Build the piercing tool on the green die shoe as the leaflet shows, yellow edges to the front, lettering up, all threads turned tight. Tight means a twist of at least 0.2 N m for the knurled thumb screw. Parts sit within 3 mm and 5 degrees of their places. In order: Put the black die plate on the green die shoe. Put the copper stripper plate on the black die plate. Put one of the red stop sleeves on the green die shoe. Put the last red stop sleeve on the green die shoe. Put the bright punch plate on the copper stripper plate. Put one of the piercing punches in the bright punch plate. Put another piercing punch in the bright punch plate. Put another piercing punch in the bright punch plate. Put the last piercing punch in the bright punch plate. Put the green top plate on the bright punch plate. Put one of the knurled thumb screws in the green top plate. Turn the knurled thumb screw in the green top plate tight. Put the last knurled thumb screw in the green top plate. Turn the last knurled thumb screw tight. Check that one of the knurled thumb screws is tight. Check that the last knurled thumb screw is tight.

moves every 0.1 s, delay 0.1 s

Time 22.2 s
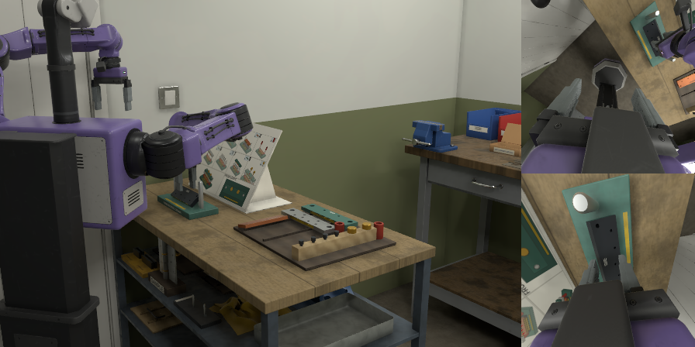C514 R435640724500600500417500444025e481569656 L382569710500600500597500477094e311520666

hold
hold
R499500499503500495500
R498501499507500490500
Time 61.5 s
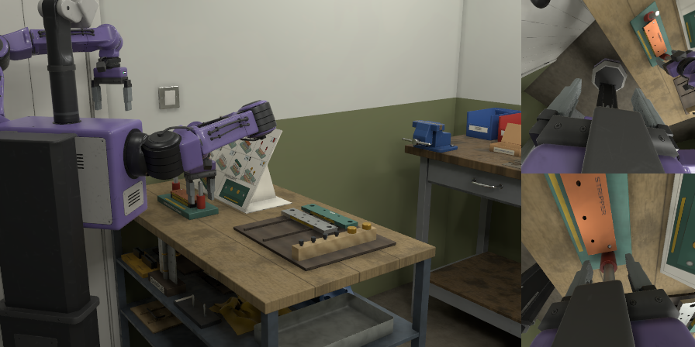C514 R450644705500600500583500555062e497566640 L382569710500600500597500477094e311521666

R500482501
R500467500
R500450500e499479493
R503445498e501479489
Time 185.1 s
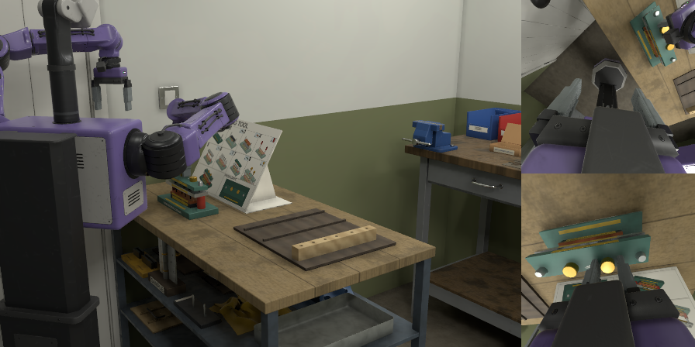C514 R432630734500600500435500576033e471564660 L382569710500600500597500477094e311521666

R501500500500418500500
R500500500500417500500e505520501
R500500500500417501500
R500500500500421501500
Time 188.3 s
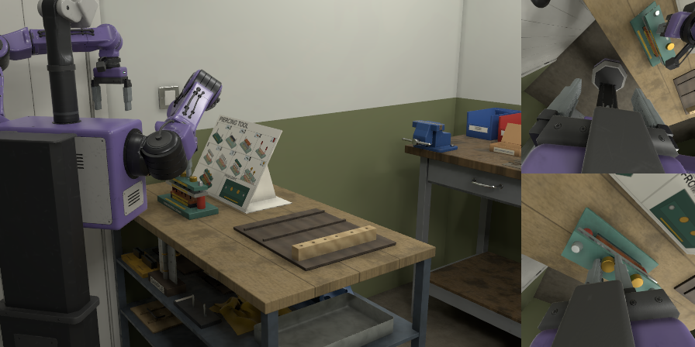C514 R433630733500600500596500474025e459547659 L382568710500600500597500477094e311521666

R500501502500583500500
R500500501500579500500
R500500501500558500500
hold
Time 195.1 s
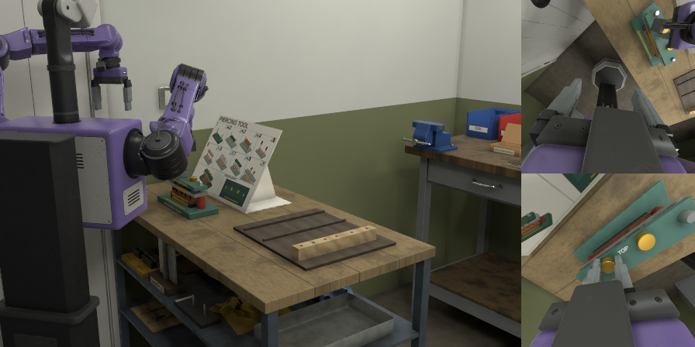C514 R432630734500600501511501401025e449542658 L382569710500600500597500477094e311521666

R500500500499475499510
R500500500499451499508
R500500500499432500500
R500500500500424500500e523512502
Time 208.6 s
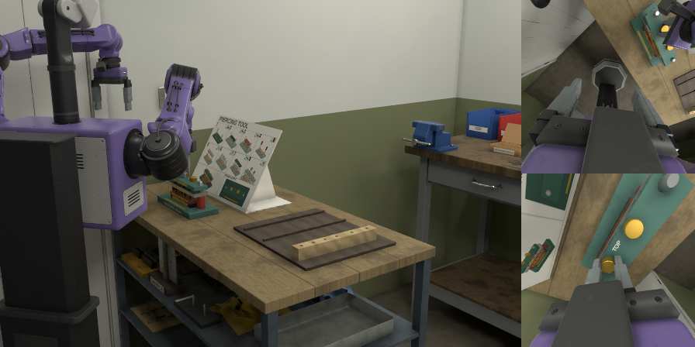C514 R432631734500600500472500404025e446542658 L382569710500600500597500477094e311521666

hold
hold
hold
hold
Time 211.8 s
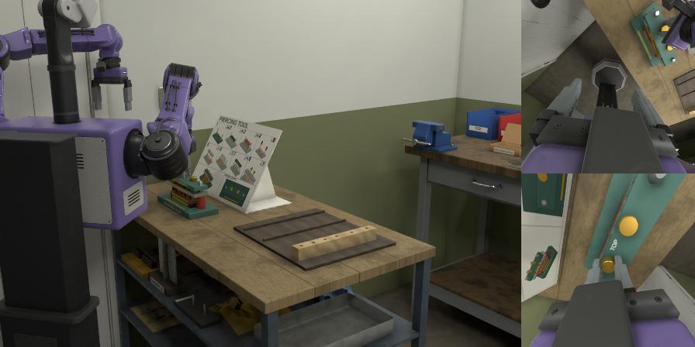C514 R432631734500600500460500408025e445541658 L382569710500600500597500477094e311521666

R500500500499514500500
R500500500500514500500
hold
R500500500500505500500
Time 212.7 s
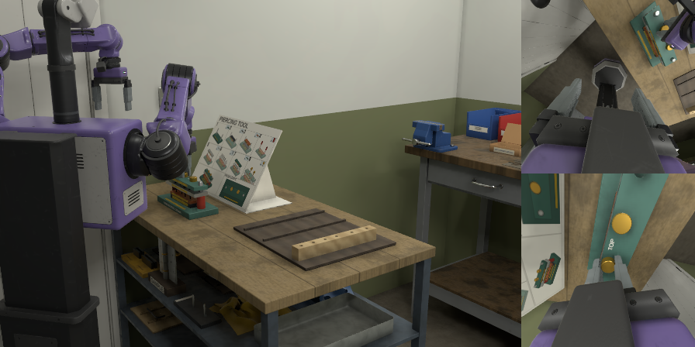C514 R432631734500600500448500414025e443541658 L382569710500600500597500477094e311521666

hold
R500500500500480500510
R500500500500460499508e514503501
R499501499500443500500
R500501500500436500500
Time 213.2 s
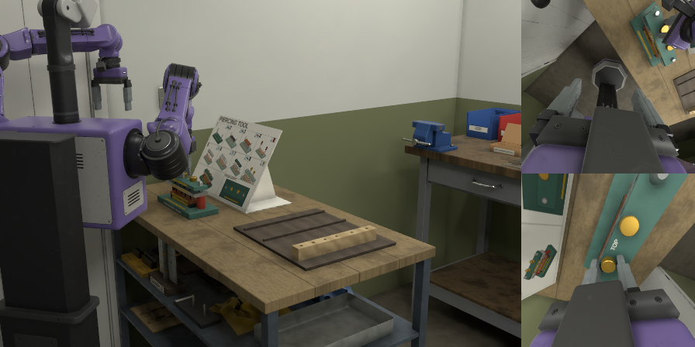C514 R432630734500600500462500408033e445541658 L382569710500600500597500477094e311521666

R501501500500433500500
R501500500500436500500
R501500500500452500500
R501500500
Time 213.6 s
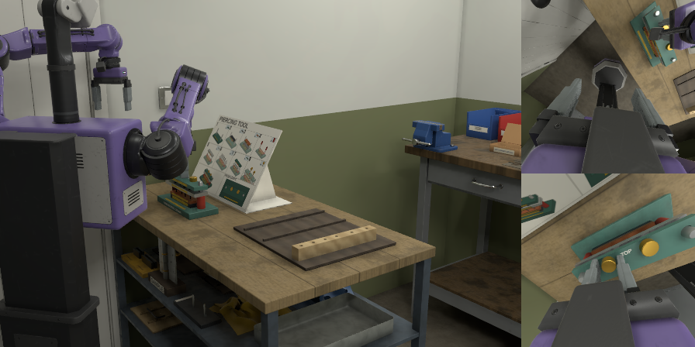C514 R432631734500600500538500407033e451543659 L382569710500600500597500477094e311521666

hold
hold
hold
hold
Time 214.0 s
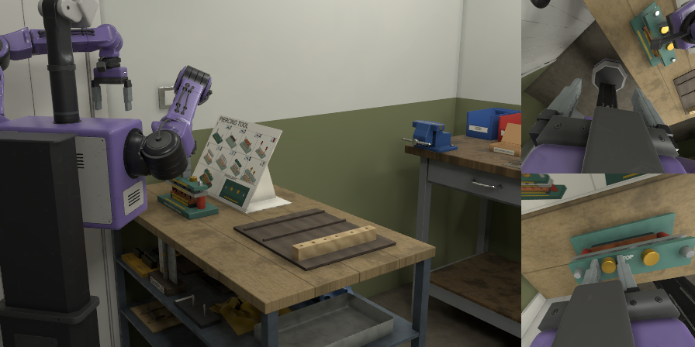C514 R433631734500600500552500415033e453544659 L382569710500600500597500477094e311521666

hold
hold
R500500500500520500467e497499500
R500500500500540500500
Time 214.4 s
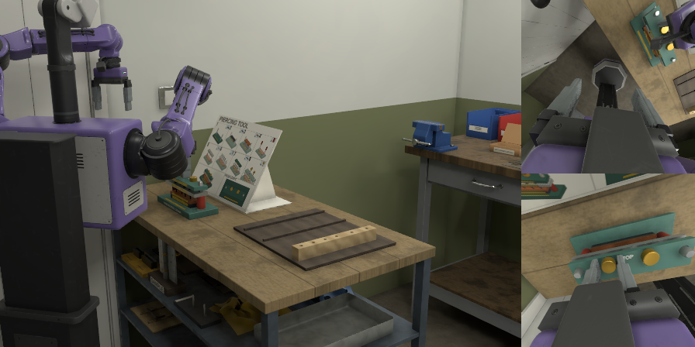C514 R433631734500600500552500414033e453544659 L382569710500600500597500477094e311521666

R500500500500557500500
R499500500500565500500
R499500500500568500500
R499500500500566500500e481495499
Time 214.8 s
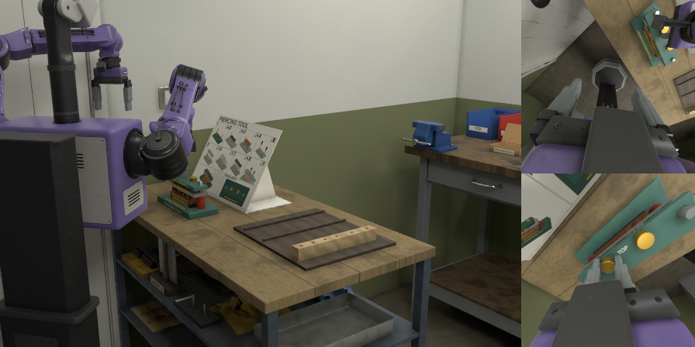C514 R433631734500600500507500400025e449543658 L382569710500600500597500477094e311521666

R500500500500549500500
hold
hold
R500500500500505499500
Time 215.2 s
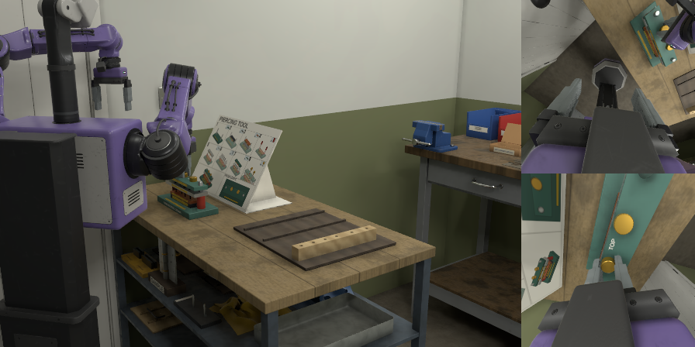C514 R432631734499600500452500413025e444541658 L382569710500600500597500477094e311521666

hold
hold
hold
R500500500500508500500
R500500500500514500500
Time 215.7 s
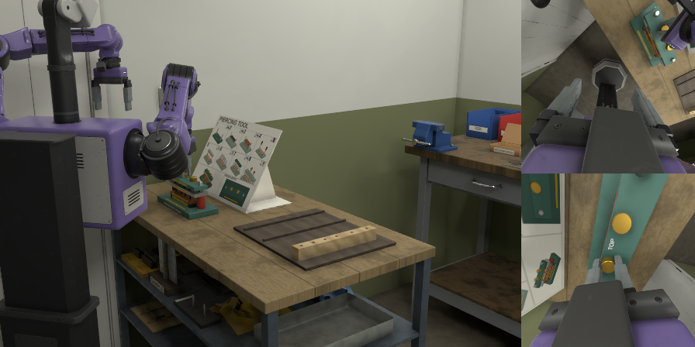C514 R432631734500600500448500414025e444541658 L382569710500600500597500477094e311521666

R500500500500514500500
R500500500500510500500
hold
hold
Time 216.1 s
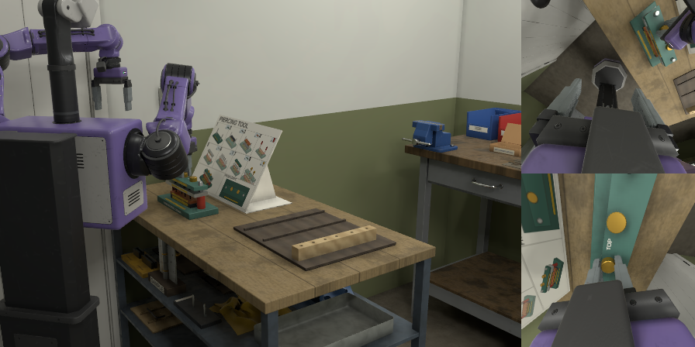C514 R433631734500600500440500420025e443541658 L382569710500600500597500477094e311521666

hold
hold
hold
R500500500500480500510
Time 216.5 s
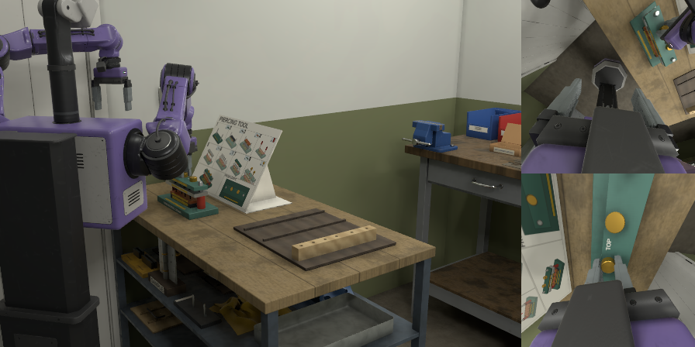C514 R433631734500600500438500422025e442541658 L382569710500600500597500477094e311521666

R500500500500459500508
R500500500500440500500
R501501500500433500500e523507502
R500501500500431500500
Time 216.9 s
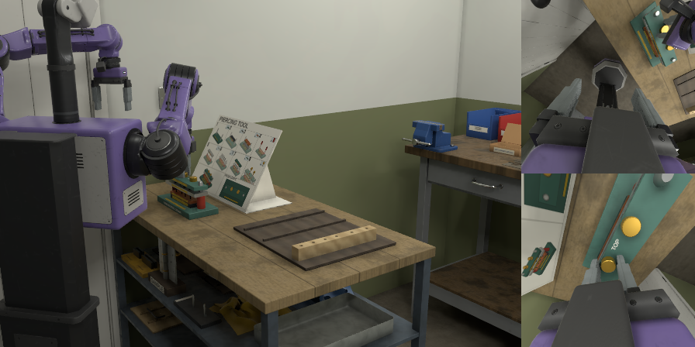C514 R432630734500600500475500403033e445541658 L382569710500600500597500477094e311521666

R501500500500434500500
R501500500500451500500
R501500500500471500500
hold
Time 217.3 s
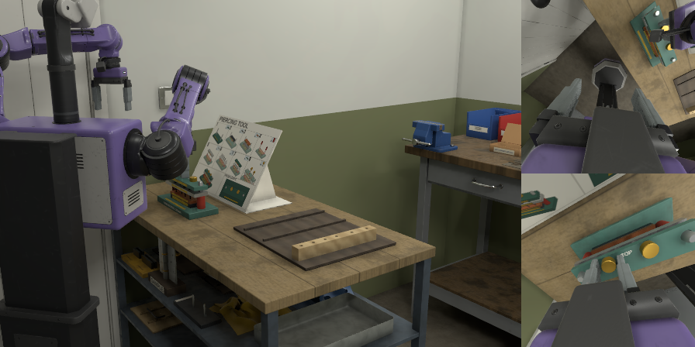C514 R432631734500600500539500408033e451544658 L382569710500600500597500477094e311521666

R500500500
hold
hold
hold
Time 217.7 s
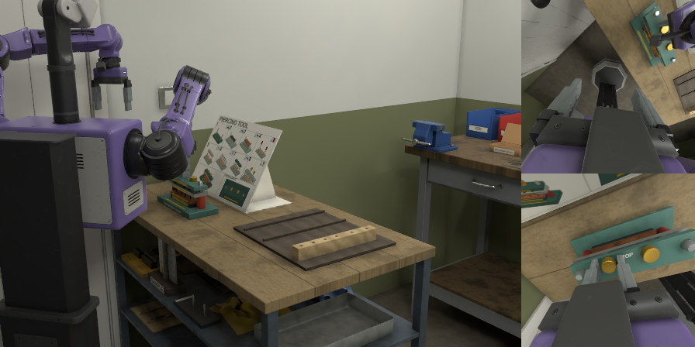C514 R432631734500600500545500411033e452544659 L382569710500600500597500477094e311521666

hold
R500500500500521500467
R500500500500541500500e490496499
R499500500500558500500
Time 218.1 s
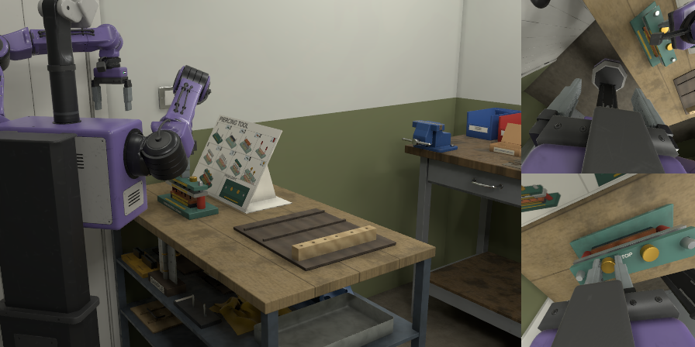C514 R433631734500600500537500407025e452544658 L382569710500600500597500477094e311521666

R499500500500565500500
R499500500500568500500
R499501500500566500500
R500501500500549500500
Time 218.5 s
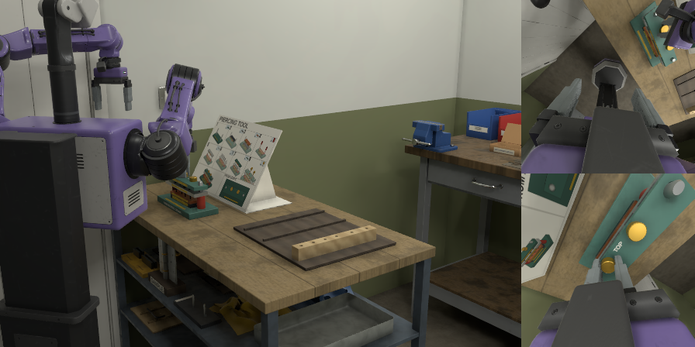C514 R433631734500600500471500404025e446542658 L382569710500600500597500477094e311521666

R500501500500529500500
hold
R500500500
hold
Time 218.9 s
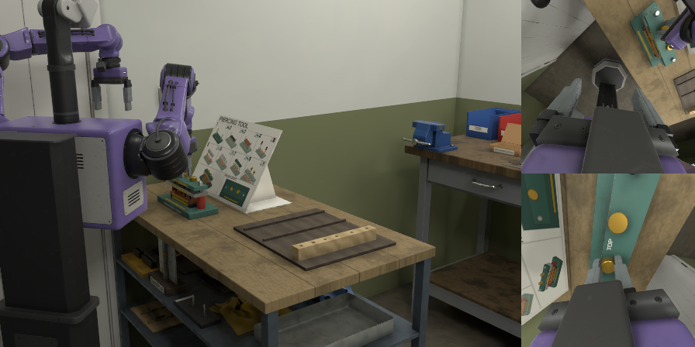C514 R433631734500600500442500419025e442541658 L382569710500600500597500477094e311521666

hold
hold
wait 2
R500500500500508500500
R500500500500514500500e499500501
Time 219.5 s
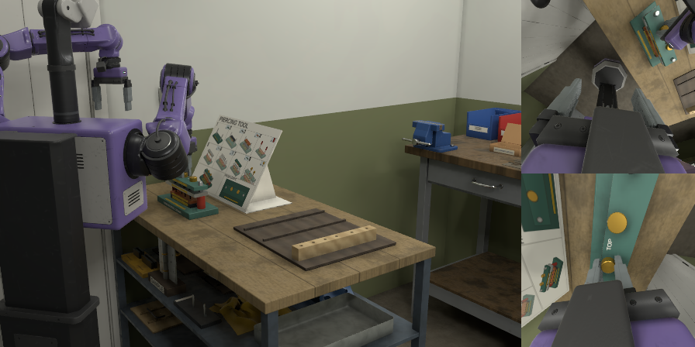C514 R433631734500600500441500419025e442541658 L382569710500600500597500477094e311521666

R500500500500515500500
hold
hold
hold
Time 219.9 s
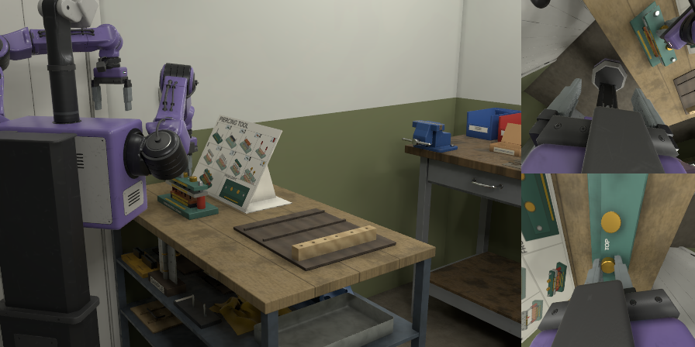C514 R433631734500600500432500427025e442541658 L382569710500600500597500477094e311521666

hold
hold
R500500500500478500510
R500500500500456500508
R500500500499437500500
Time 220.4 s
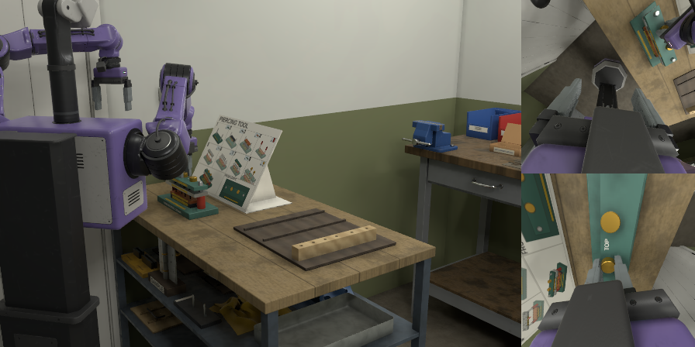C514 R433631734500600501433500425026e442541658 L382569710500600500597500477094e311521666

R500501500500429500500e522507502
R500501499500426500500
R501501500500429500500
R501500500500447500500
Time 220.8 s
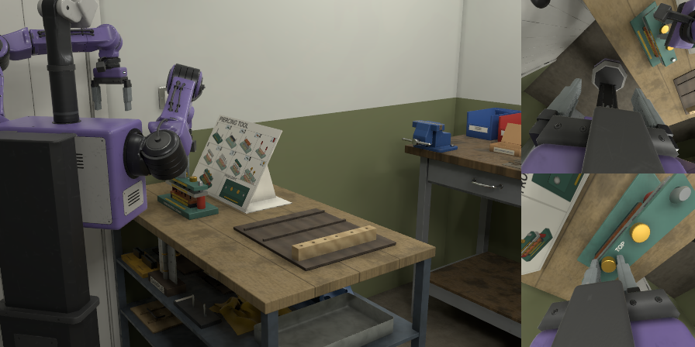C514 R432631734500600500498500400033e448542658 L382569710500600500597500477094e311521666

R501500500
hold
hold
hold
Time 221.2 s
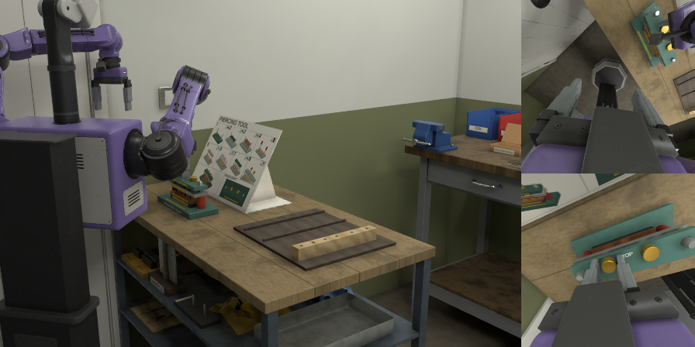C514 R432631734500600500542500409033e452544659 L382569710500600500597500477094e311521666

hold
R500500500
hold
R500500500500511500467
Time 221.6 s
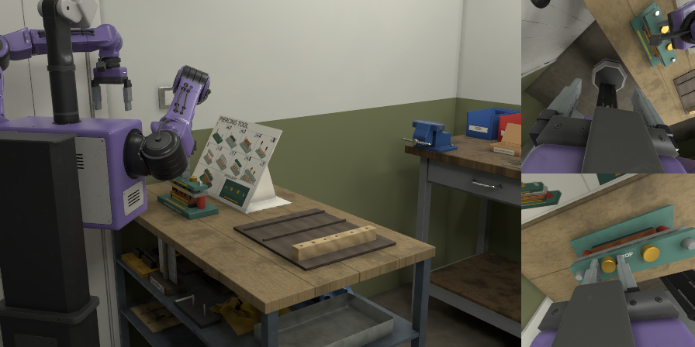C514 R432631734500600500543500410033e452544658 L382569710500600500597500477094e311521666

R500500500500530500500e494497500
R500500500500549500500
R500500500500561500500
R500500500500566499500
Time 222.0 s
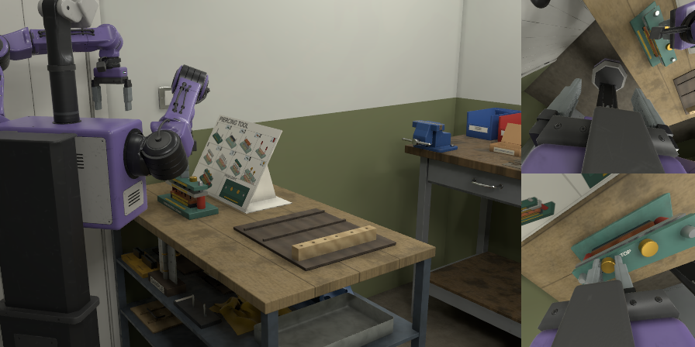C514 R433631734500600500521500402025e450543658 L382569710500600500597500477094e311521666

R500501500500568499500e479496499
R499501500500558499500
R499501501500539500500
hold
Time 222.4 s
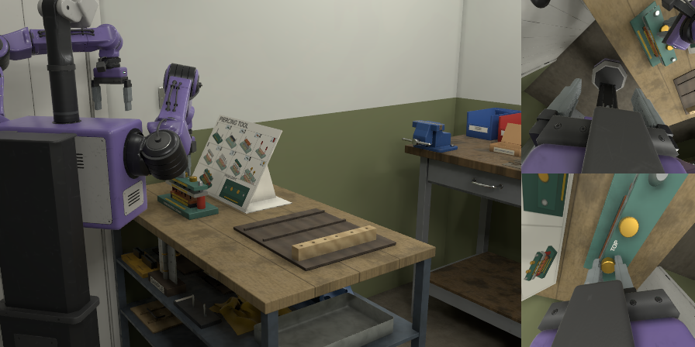C514 R433631734500600500455500411025e444541658 L382569710500600500597500477094e311521666

hold
hold
hold
hold
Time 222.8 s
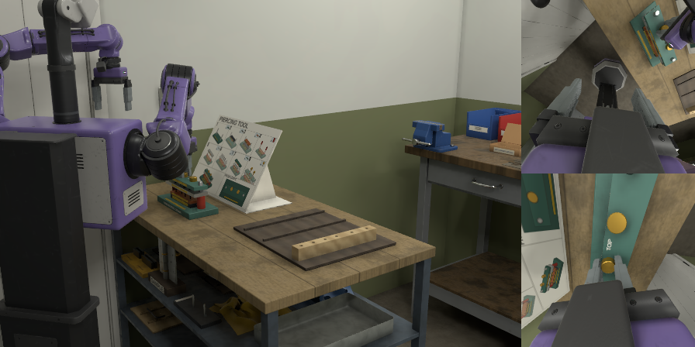C514 R433631734500600500440500420025e443541658 L382569710500600500597500477094e311521666

hold
R499501500500508500500
R499501500500514500500
R499501500500514500500
hold
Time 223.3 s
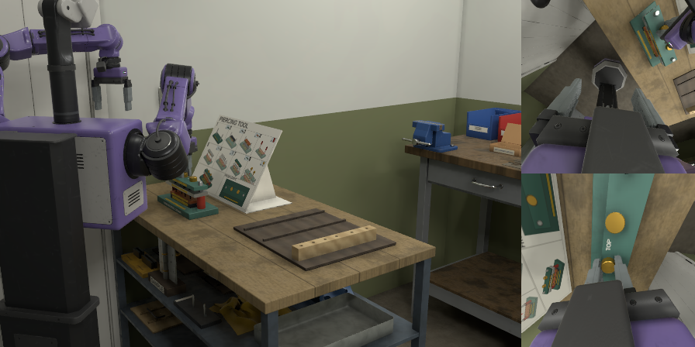C514 R433631734500600500438500422025e442541658 L382569710500600500597500477094e311521666

hold
hold
hold
R499500500500479500510
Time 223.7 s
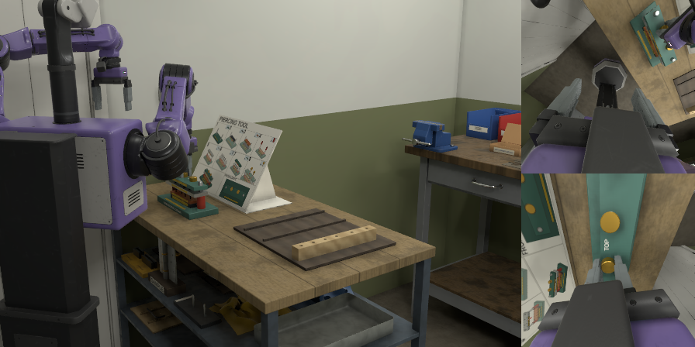C514 R433631734500600500430500428025e441541658 L382569710500600500597500477094e311521666

R499500500500456500508
R500500500500436500500
R501501499499428500500e524506502
R502501499499426500500
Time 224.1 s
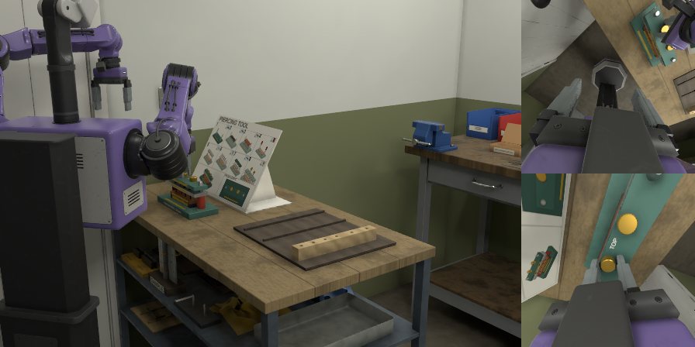C514 R432630734500600501459501409033e444541658 L382569710500600500597500477094e311521666

R502501500500429500500
R502501500500447500500
hold
hold
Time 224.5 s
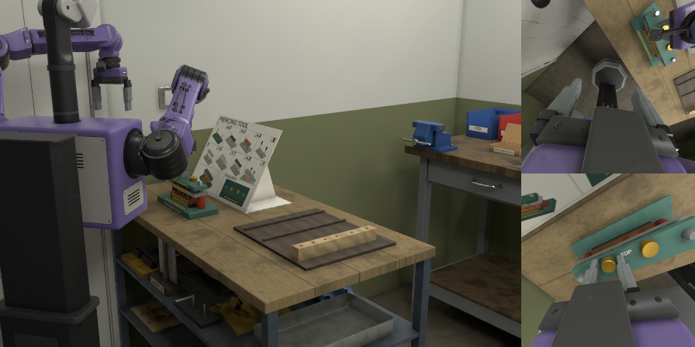C514 R432631734500600500532500405033e451543659 L382569710500600500597500477094e311521666

hold
hold
hold
hold
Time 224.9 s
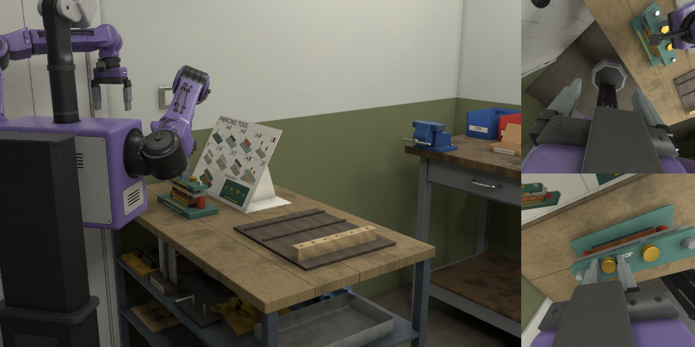C514 R432631734500600500542500409033e452544659 L382569710500600500597500477094e311521666

hold
R500500500500520500467e497499499
R500500500500540500500
R499500500500557500500
R499500500500565500500
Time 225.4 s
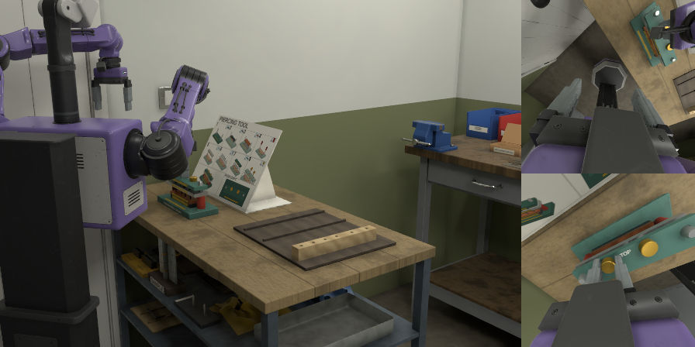C514 R433631734500600500521500402026e451543658 L382569710500600500597500477094e311521666

R499501500500568500500
R499501500500565500500e481496499
R499501501500549500500
hold
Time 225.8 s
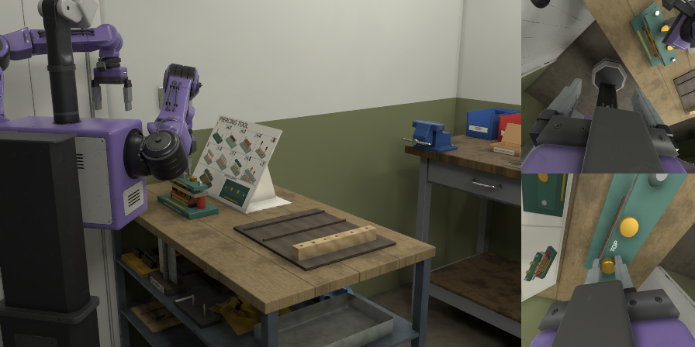C514 R433631734500600500454500411025e445542658 L382569710500600500597500477094e311521666

hold
hold
hold
hold
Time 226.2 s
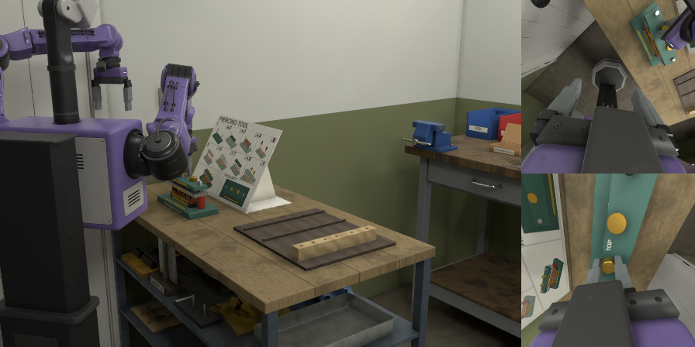C514 R433631734500600500440500420025e443541658 L382569710500600500597500477094e311521666

R499501501500509500500
R499501501500515500500
R499501501500515500500
hold
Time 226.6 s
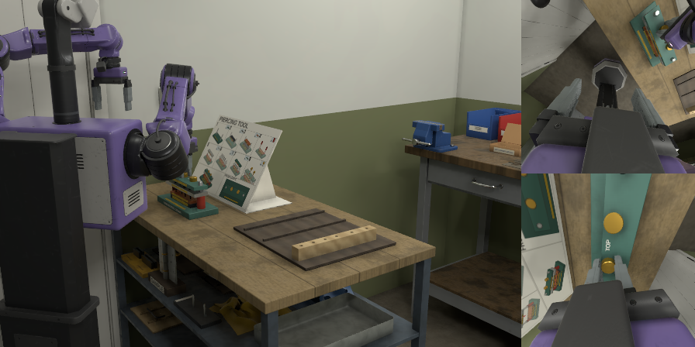C514 R433631733500600500435500424025e442541658 L382568710500600500597500477094e311521666

hold
hold
hold
R499501501500501500535
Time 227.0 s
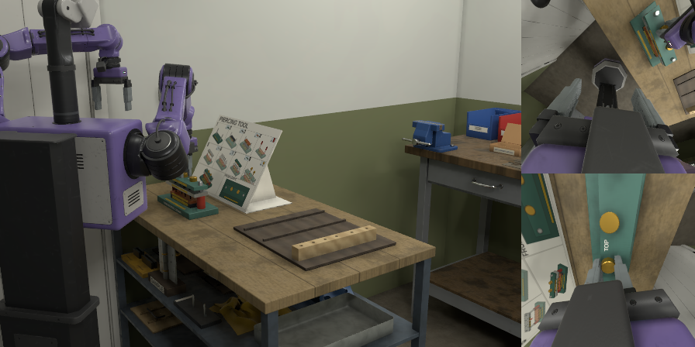C514 R433631734500600500430500429025e441541658 L382569710500600500597500477094e311521666

hold
hold
hold
R499499499
R499491499
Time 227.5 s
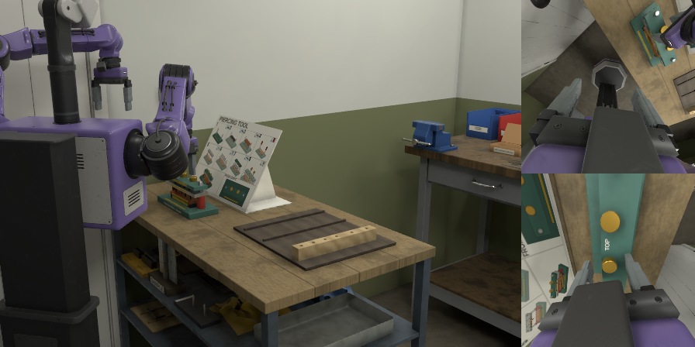C514 R433631734500600500429500430059e441541658 L382569710500600500597500477094e311521666

R498480499
R498462499
R496448498
R491439496
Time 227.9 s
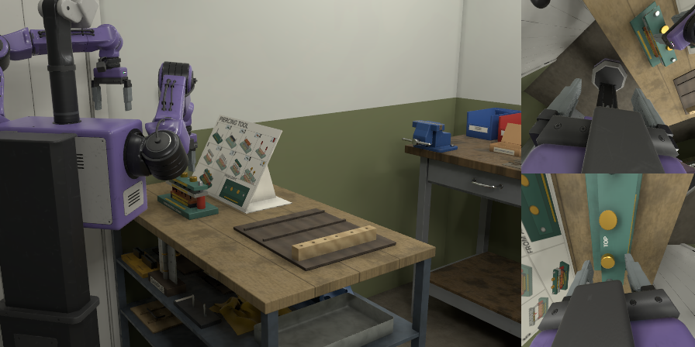C514 R432626734500600500429500429060e441539656 L382569711500600500597500477094e311521666

R487438494e497479484
R485447494e497483487
R488460495
R492475496
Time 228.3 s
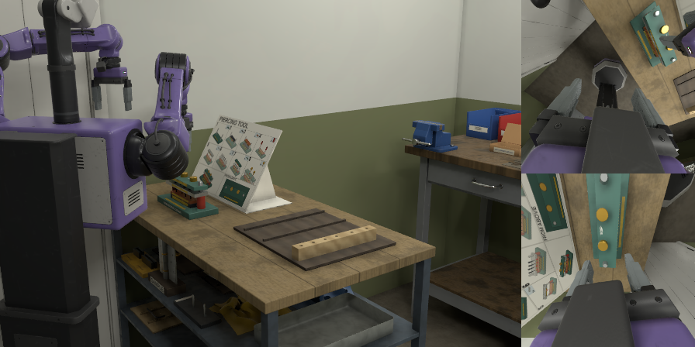C514 R429607732500600501429500429060e440532651 L382569710500600500597500477094e311521666

hold
hold
hold
hold
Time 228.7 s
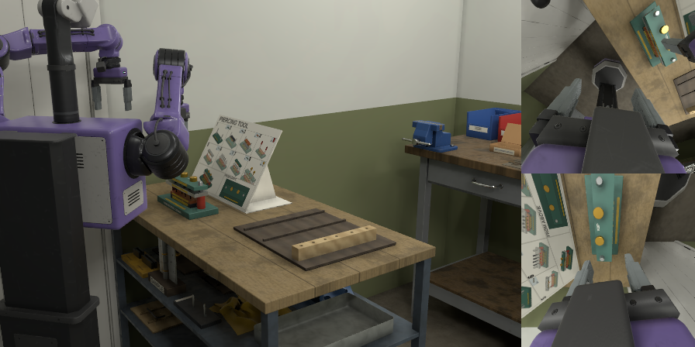C514 R427601731500600500429500429060e440530650 L382569710500600500597500477094e311521666

hold
hold
hold
hold
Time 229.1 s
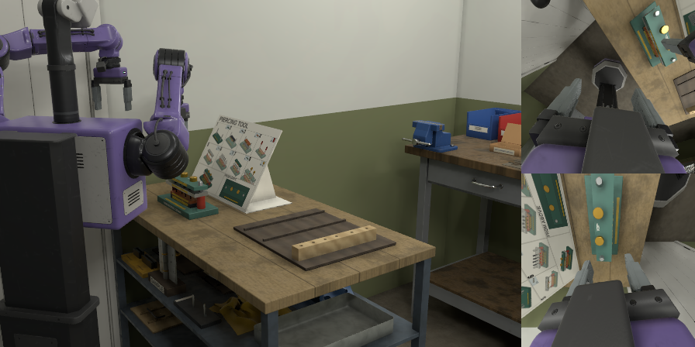C514 R427601731500600500429500429060e440530650 L382569710500600500597500477094e311521666

hold
hold
hold
R500500500
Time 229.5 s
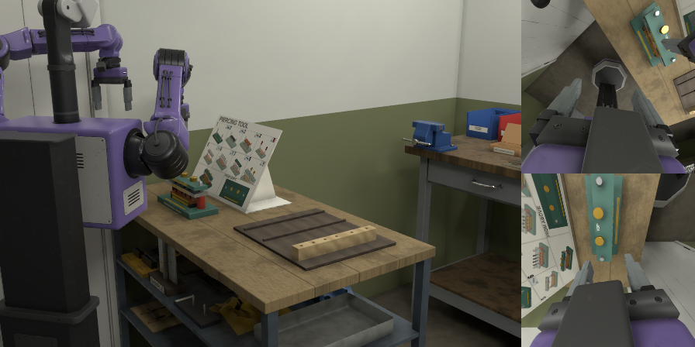C514 R427601731500600500429500429060e440530650 L382569710500600500597500477094e311521666

hold
hold
hold
hold
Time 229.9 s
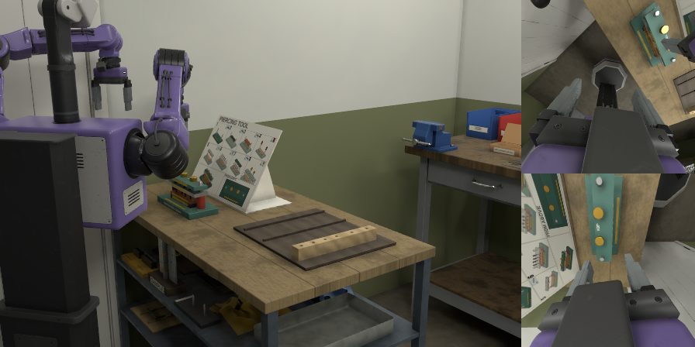C514 R427601731500600500429500429060e440530650 L382569710500600500597500477094e311521666

hold
hold
hold
hold
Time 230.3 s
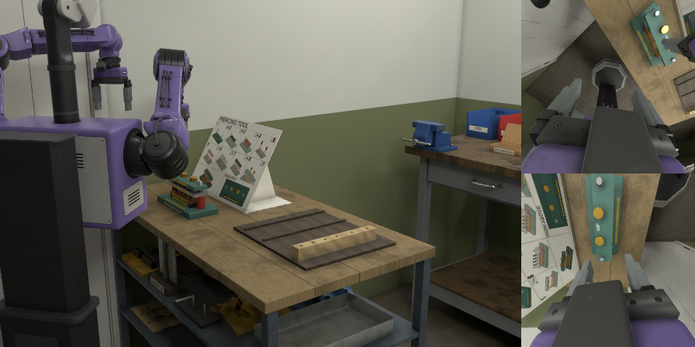C514 R427601731500600500429500429060e440530650 L382569710500600500597500477094e311521666

hold
hold
hold
hold
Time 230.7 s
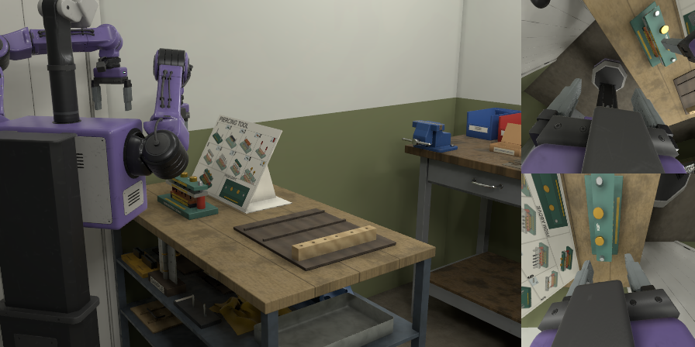C514 R427601731500600500429500429060e440530650 L382569710500600500597500477094e311521666

hold
hold
hold
hold
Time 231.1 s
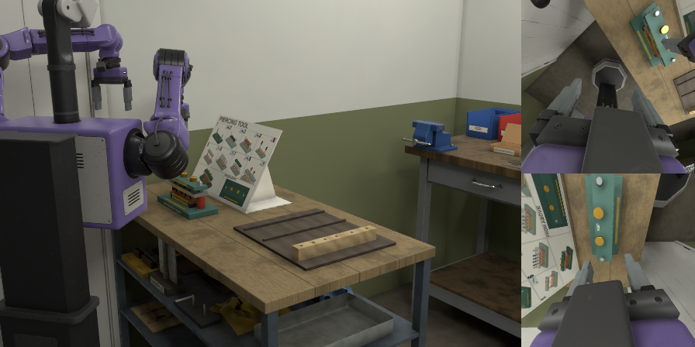C514 R427601731500600500429500429060e440530650 L382569710500600500597500477094e311521666

hold
hold
hold
hold
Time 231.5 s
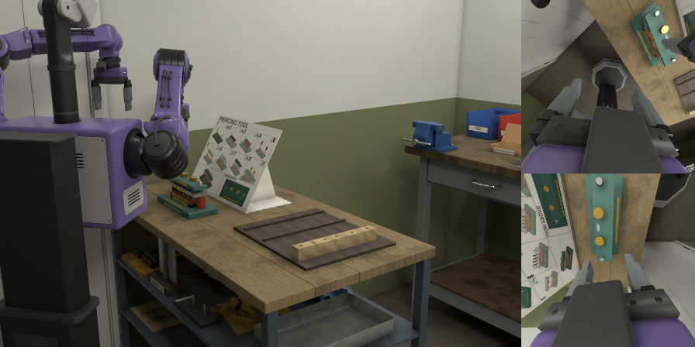C514 R427601731500600500429500429060e440530650 L382569710500600500597500477094e311521666

hold
hold
hold
hold
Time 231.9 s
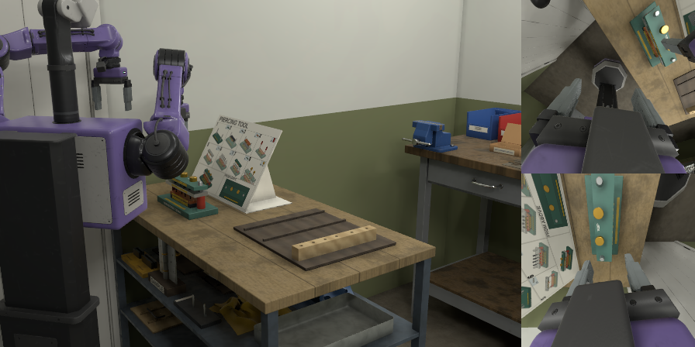C514 R427601731500600500429500429060e440530650 L382569710500600500597500477094e311521666

hold
hold
hold
hold
